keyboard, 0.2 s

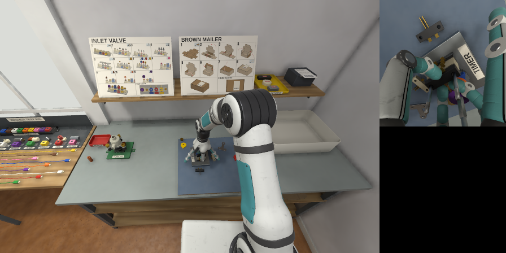R 70 775 525, 0 100 -5, -8 5 100, 17, tips 0 -16 131, 96 -31 142, 10 14 132, -10 14 132, -100 -33 140. Base. Camera 857, 0 71 71, 100 0 0

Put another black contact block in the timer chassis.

> r2 z2 thumb 0 -2 1 middle 2 2 1 ring -1 2 1
